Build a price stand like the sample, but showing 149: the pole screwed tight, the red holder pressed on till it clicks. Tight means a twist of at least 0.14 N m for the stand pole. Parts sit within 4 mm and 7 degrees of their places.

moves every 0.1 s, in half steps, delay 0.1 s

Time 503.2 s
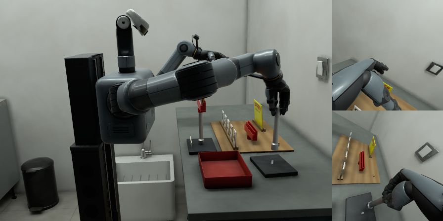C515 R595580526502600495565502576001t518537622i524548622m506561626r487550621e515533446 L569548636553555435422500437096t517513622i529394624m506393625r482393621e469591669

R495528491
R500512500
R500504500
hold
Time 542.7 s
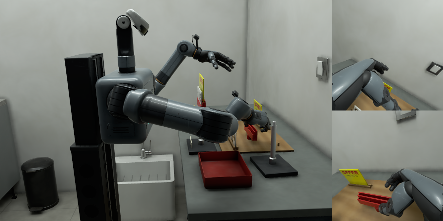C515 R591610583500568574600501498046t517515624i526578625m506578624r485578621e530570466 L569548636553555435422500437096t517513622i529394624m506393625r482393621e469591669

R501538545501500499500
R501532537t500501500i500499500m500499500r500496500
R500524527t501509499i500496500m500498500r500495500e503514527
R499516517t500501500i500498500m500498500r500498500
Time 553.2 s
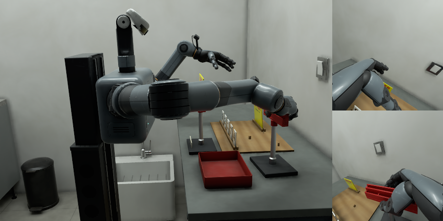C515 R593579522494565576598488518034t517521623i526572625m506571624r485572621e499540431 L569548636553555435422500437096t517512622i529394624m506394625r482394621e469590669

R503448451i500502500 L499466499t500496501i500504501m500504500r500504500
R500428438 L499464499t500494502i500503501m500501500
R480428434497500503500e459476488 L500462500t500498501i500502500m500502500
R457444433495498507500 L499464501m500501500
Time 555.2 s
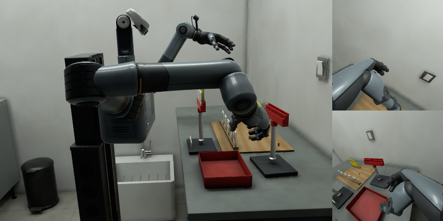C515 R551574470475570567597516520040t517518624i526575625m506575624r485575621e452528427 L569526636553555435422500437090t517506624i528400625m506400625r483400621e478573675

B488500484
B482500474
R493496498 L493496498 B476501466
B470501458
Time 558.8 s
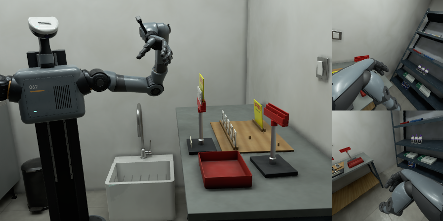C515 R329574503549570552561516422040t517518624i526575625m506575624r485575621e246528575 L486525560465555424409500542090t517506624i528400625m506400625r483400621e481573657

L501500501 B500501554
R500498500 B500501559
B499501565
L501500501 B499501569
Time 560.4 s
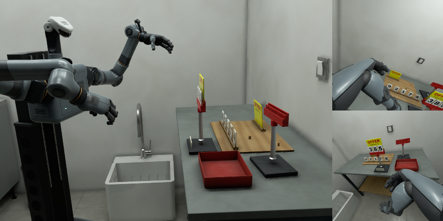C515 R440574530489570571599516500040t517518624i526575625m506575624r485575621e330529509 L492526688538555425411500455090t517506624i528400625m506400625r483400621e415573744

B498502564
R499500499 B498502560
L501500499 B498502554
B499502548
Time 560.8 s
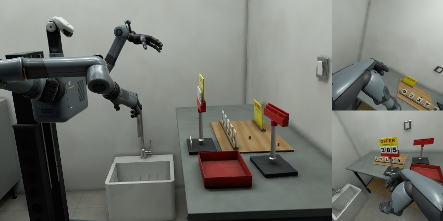C515 R458574548476570567597516519040t517518624i526575625m506575624r485575621e355529507 L478526713551555434421500439090t517506624i528400625m506400625r483400621e391573753

R499500499 B499502542
B499502534
R499500499500502500500 L500498497 B499502526
B499502519
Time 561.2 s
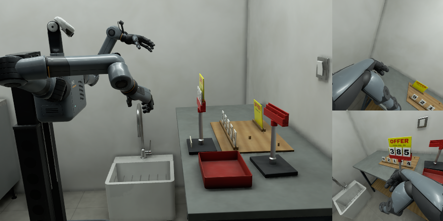C515 R467574561468570564594516530040t517518624i526575625m506575624r485575621e371529507 L468526728559555441429500430090t517506624i528400625m506400625r483400621e375573757

L500500497 B499502512
R500500497 L500500497500502500500
L501500499 B505502498
B515502492
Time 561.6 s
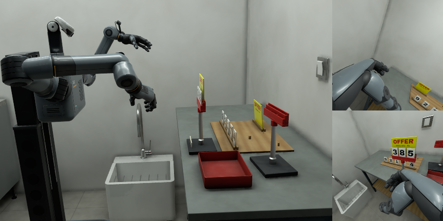C515 R469574564466570563593516532040t517518624i526575625m506575624r485575621e376528508 L464525731561555442431500428090t517506624i528400625m506400625r483400621e369573757

B526502482
B536501470
R509504498 L511504498 B545500460
B553499456
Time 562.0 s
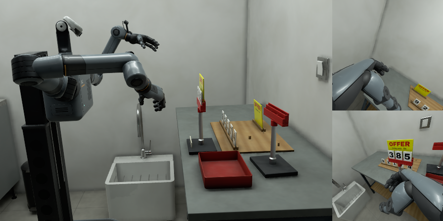C515 R480574562468570563594516530040t517518624i526575625m506575624r485575621e385528508 L479525729559554441429500429090t517506624i528400625m506400625r483400621e381573757

R502502496 B558498455
L503500497 B563497455
B565496455
B567496456
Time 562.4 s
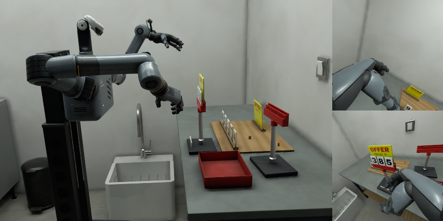C515 R498574549475570567597516520040t517518624i526575625m506575624r485575621e397528506 L516525715553555435422500437090t517506624i528400625m506400625r483400621e419573754

B565496459
B562496463
B558496466
L496498501 B551496472
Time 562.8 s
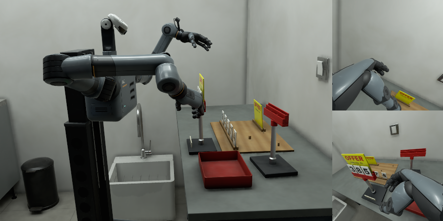C515 R517575533482570569598516509040t517518624i526575625m506575624r485575621e411528502 L553526695545555429415500447090t517506624i528400625m506400625r483400621e462573746

B542497478
B533497485
R496496504 L490496504 B523497491
L491498505 B512498497
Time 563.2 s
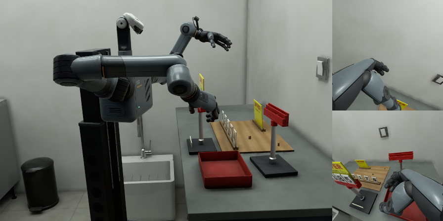C515 R527575522487570570599516502040t517518624i526575625m506575624r485575621e420528498 L575526682539555426412500453090t517506624i528400625m506400625r483400621e490573738

hold
hold
hold
hold
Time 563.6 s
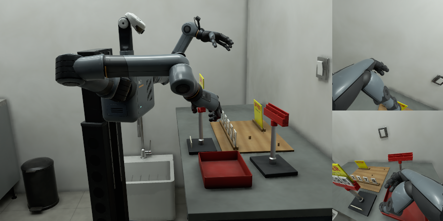C515 R528574522487570570599516503040t517518624i526575625m506575624r485575621e423528497 L575525682540554426412500453090t517506624i528400625m506400625r483400621e493573737

hold
hold
hold
hold
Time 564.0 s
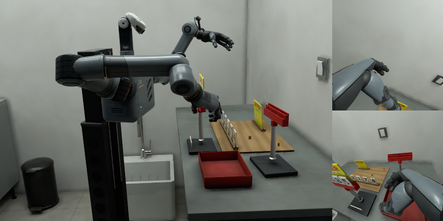C515 R529574522487570570599516502040t517518624i526575625m506575624r485575621e423528498 L576526682540555426412500453090t517506624i528400625m506400625r483400621e493573737

hold
hold
L499518493501506501500t500496500i499506500m500506500r501506500 B500500500
L496540487503512500500t500490500i499512500m500511500r501511500
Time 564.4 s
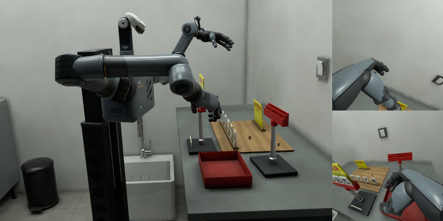C515 R528574522487570570599516502040t517518624i526575625m506575624r485575621e422528498 L576526681539555426412500453090t517506624i528401625m506400625r483400621e493573736

L495564483506518500500t500490500i499512500m500512500r501512500
L494584479507522502500t500491499i499511500m500512500r501512500
L492596477506524503500t500491499i499512500m500512500r501512500
L492600477507524502500t500490500i499512500m500512500r501512500
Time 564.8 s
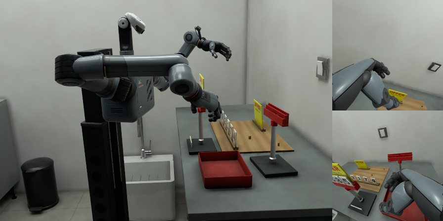C515 R528574522487570570599516502040t517518624i526575625m506575624r485575621e422528498 L574542677528558424406501466064t517495624i527415625m506414625r484414621e490582735

L492604477507522502500t500489500i499512500m500512500r501512500
L494604479504520502500t500489500i499511500m500512500r501512500
L494604481504518502500t500490500i499505500m500505500r500505500
L494604481507518502500t500491500i500504500m500505500r500504500
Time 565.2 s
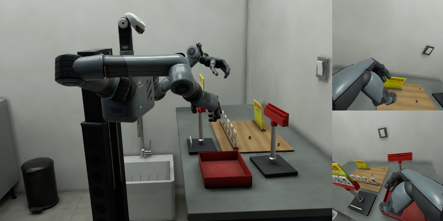C515 R528574522487570570599516502040t517518624i526575625m506575624r485575621e422528498 L572565672515562423402501482036t517482624i526430625m506429625r485429621e482596729

L494602481507518502500t500491498i499507498m500504499r500502500
L495600483504516502500t499500500i500502500m500502500
L496592484504514502500t500499500i500501500
L496580487504512502500t501486497i500506499m500504499
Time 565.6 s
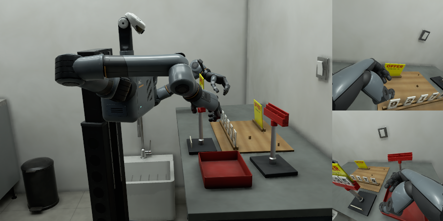C515 R528574522487570570599516502040t517518624i526575625m506575624r485575621e422528498 L571588668504565424400500495025t517475623i525434624m506432624r485432621e473605724

L498564491503510500500t500499500i500498500m500499500
L497546494m500499500
L499526496501502501500
L499510499501502501500
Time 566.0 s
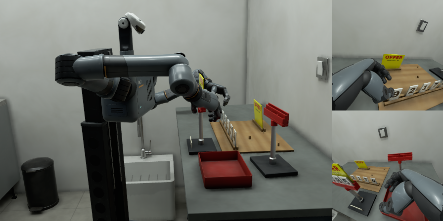C515 R528574522487570570599516502040t517518624i526575625m506575624r485575621e422528498 L570601666499567425400500501023t517473623i525433624m506432624r486432621e469608720

hold
hold
hold
L501514486e500510489
L503528470t500498500i500502500m500502500r500503500
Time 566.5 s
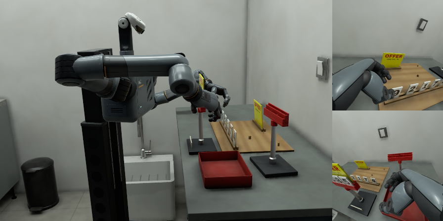C515 R528574522487570570599516502040t517518624i526575625m506575624r485575621e422528498 L570601666498567426400500502026t517474623i525432624m506432624r486432621e469608720

L502536460501500499500t500496500i500504500m500504500r500504500
L500538459m500504500
L497534465t500499500i500501500m500500501r500502500
L498524472t501494499i500503500m500501500r500504500
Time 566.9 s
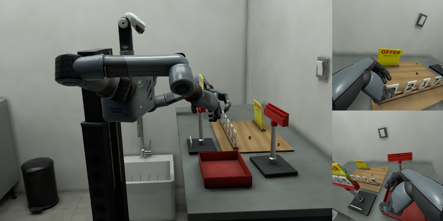C515 R528574522487570570599516502040t517518624i526575625m506575624r485575621e422528498 L570609659499567426400500502020t517471623i525435624m506435624r486435621e468611717

L499516482t500497500i500504500m500505500r500505500
L500508492r500505500
L500504497t500498501i500504500m500505500r500505500
Lt500498501i500504500m500505500r500505500
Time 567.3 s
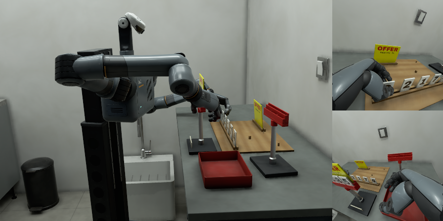C515 R528574522487570570599516502040t517518624i526575625m506575624r485575621e422528498 L570613654499567426400500502013t517468623i525438624m506439625r486440621e468613716

L500500500t500497500i500504500m500505500r500505500
Lt500495500i500505500m500505500r500506500
L500498500t500495500i500505500m500505500
L500496500t500495500i500505500m500505500
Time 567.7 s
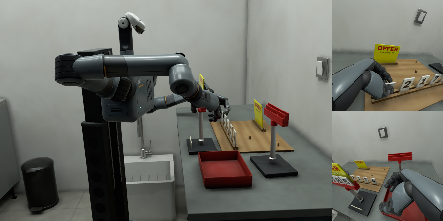C515 R528574522487570570599516502040t517518624i526575625m506575624r485575621e422528498 L570613654499567426400500502005t517465624i524443625m506444625r487446621e468613716

L500492500500502500500t500497499i500501499m500501499
L499486501t501490496i500504498m500502498r500503499
L499478501t502483493i499507496m500504497r500504498
L500470500t502482493i499508497r500505498
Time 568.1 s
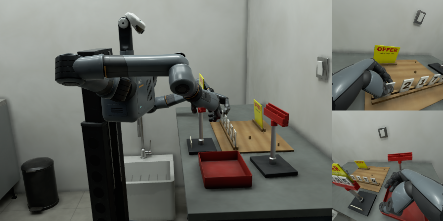C515 R528574522487570570599516502040t517518624i526575625m506575624r485575621e422528498 L570611654498567426400500503001t517463624i524446624m506446625r487447622e469612716

L500464500i499509497m500506498
L500462500i499510496m500505498r500503499
L499468499e514498503
L500474500
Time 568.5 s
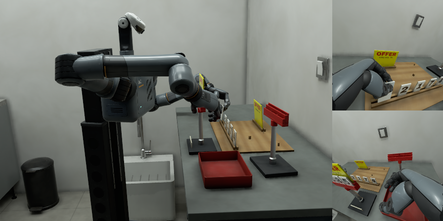C515 R528574522487570570599516502040t517518624i526575625m506575624r485575621e423528498 L570604654498567426400500503000t517462623i524445625m506447624r487449621e472610719

L500486500
hold
hold
L500478500
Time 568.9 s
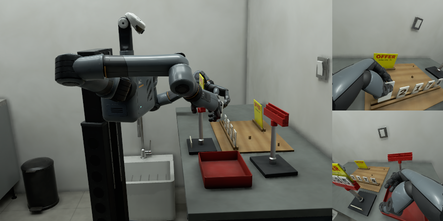C515 R528574522487570570599516502040t517518624i526575625m506575624r485575621e422528498 L570600654498567426400500503000t517462623i524446624m506447624r487449621e474610719

L502456493
L503444465500498500500
L503440432500498497500
L504446407500498497500e582484498
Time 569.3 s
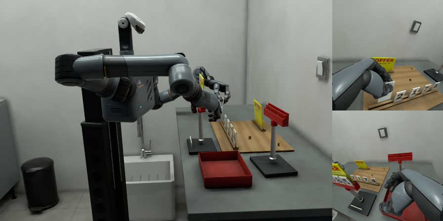C515 R528574522487570570599516502040t517518624i526575625m506575624r485575621e423528498 L571592651499567426400500502000t517462623i524446624m506447624r487449621e479608721

L505458390500498497500e594484487
L506464386500498497500e601480477
L506464386500498497500e608476466
L505462384500498497500e611476449
